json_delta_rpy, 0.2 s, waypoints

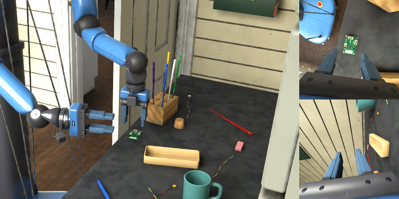R 446 -157 156, 94 34 0, 0 0 -100, 34. L 429 45 65, 0 -1 -100, 98 19 0, 58. Base. Camera 1034 -1180 799, -37 82 -43, 90 43 5

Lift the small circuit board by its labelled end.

{"right": {"position": {"x": 0.1, "y": 0.1, "z": 0.0}}, "left": {"position": {"x": -0.8, "y": 11.4, "z": -22.5}}, "base": {"forward": 0.2, "left": -0.1, "turn_left": 0.0}}
